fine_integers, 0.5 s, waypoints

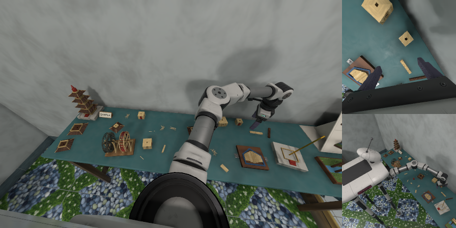R 739 -427 100, 1 1 -100, 91 -42 0, 97. Base. Camera 248 10 638, 67 9 -74, 13 -99 0
73926,-42657,10030,-26372,-16943,-178,9689,0,0,0

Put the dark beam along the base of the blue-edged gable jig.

73936,-42647,10023,-26370,-16945,-178,9689,-512,-8756,-30
